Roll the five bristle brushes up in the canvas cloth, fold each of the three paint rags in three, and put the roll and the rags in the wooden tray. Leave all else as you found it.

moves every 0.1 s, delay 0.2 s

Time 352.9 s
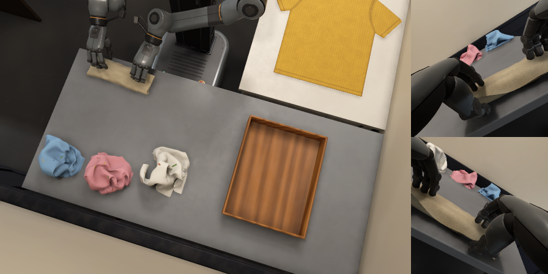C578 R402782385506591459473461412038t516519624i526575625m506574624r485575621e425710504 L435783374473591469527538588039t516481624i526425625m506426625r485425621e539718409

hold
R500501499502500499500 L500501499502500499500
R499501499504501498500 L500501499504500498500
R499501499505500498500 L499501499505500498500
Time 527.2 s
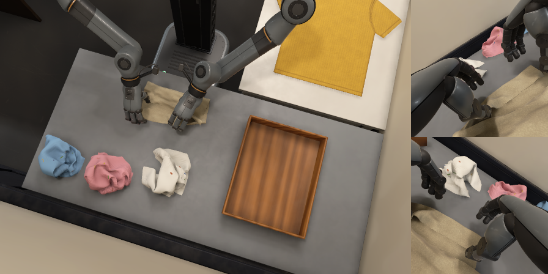C578 R445776333516598493480497402063t517507624i527586624m506587625r484587621e381697420 L474778327472594483540527588045t517484624i526423624m506423624r485422621e566692387

L499505495
L498503493
L498501491
L497500490
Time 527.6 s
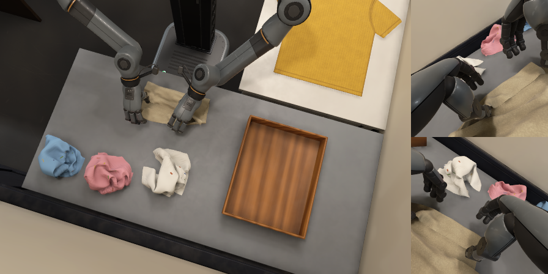C578 R445776333516598493480497402063t517507624i527586624m506587625r484587621e381697420 L474781325472594483540527588045t517484624i526423624m506423624r485422621e564694387

L497500490
L498501491e494500495
L500501491e495499496
L499500490e496500497
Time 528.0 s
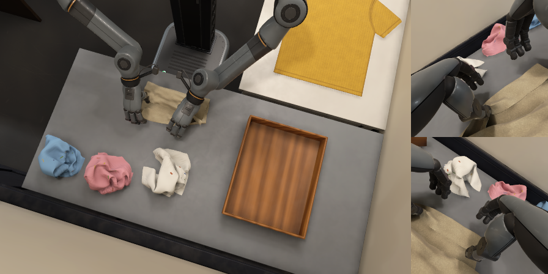C578 R445776333516598493480497402063t517507624i527586624m506587625r484587621e381697420 L472781321472594483540527588045t517484624i526423624m506423624r485422621e562695386

L499499490e496501497
L499499490e496500497
L500499490e496500497
L500499491e496500498
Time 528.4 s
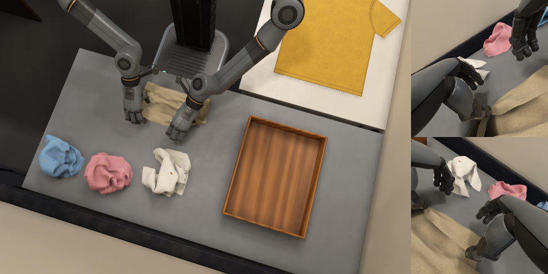C578 R445776333516598493480497402063t517507624i527586624m506587625r484587621e381697420 L472782317472594483540527588045t517484624i526423624m506423624r485422621e560695384

L501499492e497499498
L501497494e500498498
L503493498e505495498
L505490501e509491498
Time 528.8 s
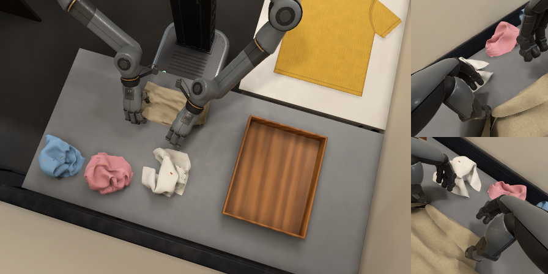C578 R445776333516598493480497402063t517507624i527586624m506587625r484587621e381697420 L472781313472594483540527588045t517484624i526423624m506423624r485422621e558695383

L506489503e510489498
L506490504e510490499
L505491503e508491499
L504493502e506493499
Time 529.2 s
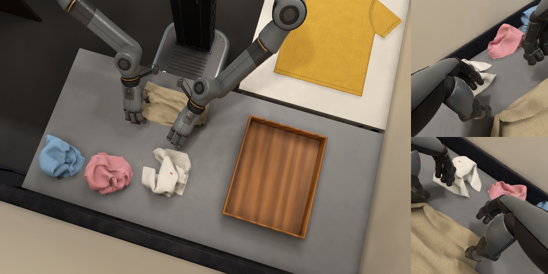C578 R445776333516598493480497402063t517507624i527586624m506587625r484587621e381697420 L474778313472594483540527588045t517484624i526423624m506423624r485422621e561692382

L502496501e504496500
Le502499500
hold
hold
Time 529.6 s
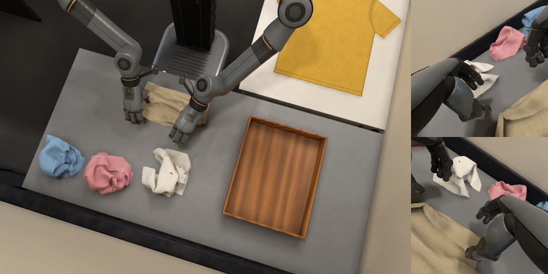C578 R445776333516598493480497402063t517507624i527586624m506587625r484587621e381697420 L476775314472594483540528588045t517484624i526423624m506423624r485422621e564689382

R500500500500499500500t500503500i500497500m500497500r500498500 L500500502501497501500t500499500i500501500m500501500r500502500
R501501500t500506500m500499500 L501501504503494501500t500495500
R501501500500498499500t500502500i500498500m500498500 L503502505505490501500t500499500
R502501501501498499500 L503502506506487501500t500495499i500502500m500501500
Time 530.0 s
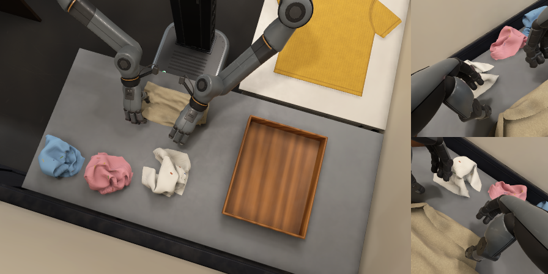C578 R445776333516598493481497402062t517507624i527586624m506586625r484586621e381697420 L476775314471594483538527588045t517484624i526423624m506423624r485422621e564689382

R501501500501498500500t500499500 L503503507507486501500t500501500i500501500
R502501500500498499500 L503503508507487501500e498497497
R502501500500497499500 L503503507506487501500e498498497
R502501500 L504503507506486501500
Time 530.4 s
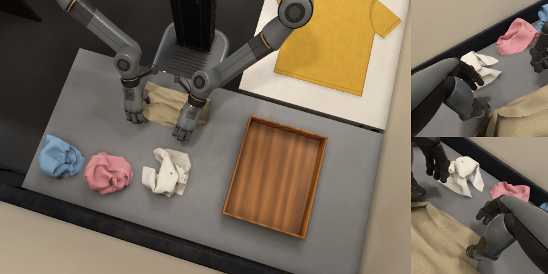C578 R445777333517598495483498402058t517510624i527584624m506585625r484585621e381697419 L477775316472595486524521595039t517480623i526424624m506424624r485424621e564688381

R502501500501498500500 L503504508507486501500t500501500
R502501500501498499500 L503504507507488501500
R501503500501498499500 L502504505505491500500
R500505500 L501505503503494500500
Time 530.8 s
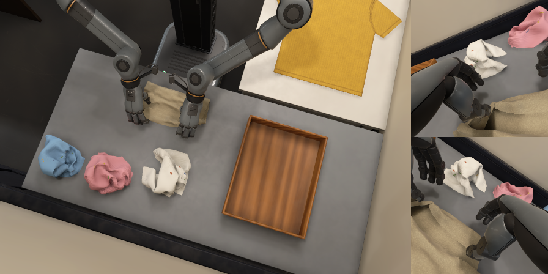C578 R446777333518598496487498401058t517510624i527584624m506584625r484585621e381696419 L479777320473596491500510600041t517482624i526425624m506424624r485424621e563688381

R501506500 L500507502501497500500
R501506501 L501508500
R500506501 L500508500
R499507500 L500508500
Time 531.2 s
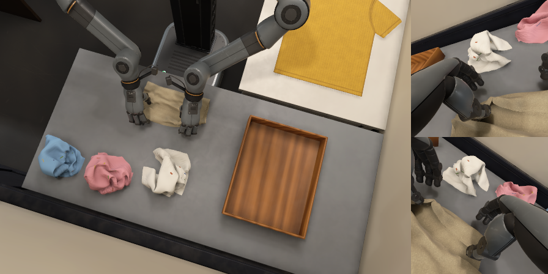C578 R447779333519598497489499401058t517510624i527584624m506584625r484585621e382697419 L479780322473596493490504599042t517482624i526425624m506424624r485424621e562690381

R500507500 L500508500
R500507500 L500507500
R500505500 L500506500
R500503500 L500504500
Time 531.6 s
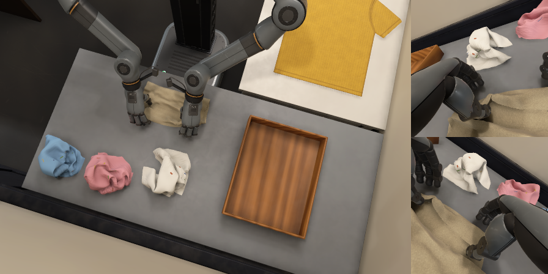C578 R447782333519598497489499401058t517510624i527584624m506584625r484585621e384698419 L479783322473596493490504599042t517482624i526425624m506424624r485424621e560692382

R500502500 L500502500
hold
hold
hold
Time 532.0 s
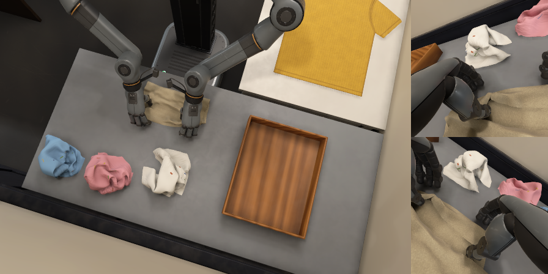C578 R447784333519598497489499401058t517510624i527584624m506584625r484585621e385699419 L479785322473596493490504599042t517482624i526425624m506424624r485424621e559693382

R500500500499500500500
R500501500498500500500 L500500500
hold
R500500500499500500500 L500501501
R500500500499500500500
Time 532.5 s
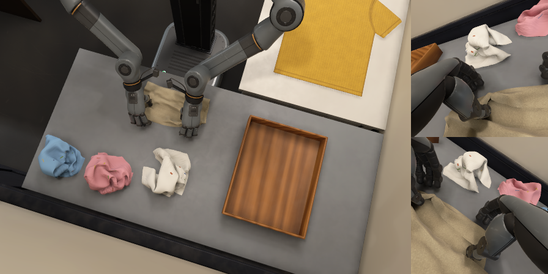C578 R447785333519598495489498401058t517510624i527584624m506584625r484585621e385700420 L479785322473596493490504599042t517482624i526425624m506424624r485424621e559693382

L500500500
Le499497497
hold
hold
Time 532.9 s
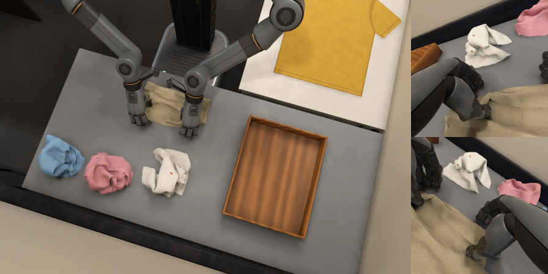C578 R447785333519598495488497401058t517510624i527584624m506584625r484585621e385700421 L479786322473596493490504599042t517482624i526425624m506424624r485424621e559693383

hold
R500500499t500503500i500497500m500497500r500497500 L500500500t500497500i500502500m500502500r500503500
Rt500505500i499495500m500495500r500495500 L500500499t500495500i500504500m500504500r500505500
R499499498i499495500m500495500 L500500498501500500500m500504500r500506500
R499499497501500500500t500504500i500495500m500495500r500495500 L500499497t500496500i500504500m500504500r501506500
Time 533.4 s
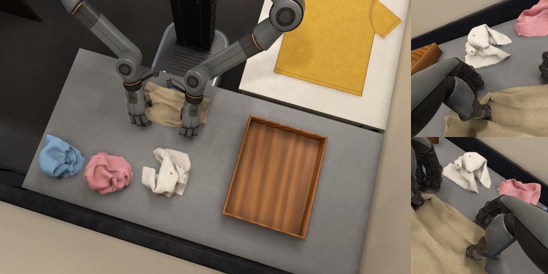C578 R447785333519598495489497401055t517511624i527582624m506583625r484583621e385700420 L479786322473596493490504599039t517481624i526426624m506425624r485425621e559693382

R500500497t500504500i500495500m500495500r500495500 L500499497t500496500i500504500m500504500r501506500
R500500497501500500500t500504500i500495500m500495500r500495500 L500500498501500500500t500496500m500504500r501506500
R500500497t500504500i500495500m500495500r501494500 L500500498t500496500i500504500m500504500r501506500
R501500498501500500500t500504500i500496500m500495500r501494500 L500499498t500496500m500504500r501506500
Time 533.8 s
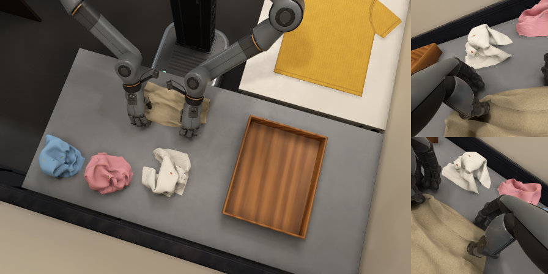C578 R447785331519598496489498401044t517516624i526576625m506576625r485577621e386700420 L479785320473596494490503599029t517476624i526431624m506431624r486433621e559692381

R500500498t500504500i500496500m500495500r501494500 L500499498t500496500i500503500m500504500r501506500
R500499497501500500500t500504500i500496500m500495500r501494500 L500499497501500501500t500496500i500503500m500504500r501506500
R500499497t500504500i500496500m500495500r501494500 L500500497t500495500i500503500m500504500r501506500
R499500497501500500500t500505500i500496500m500495500r501494500 L500500497t500495500i500504500m500504500r501506499
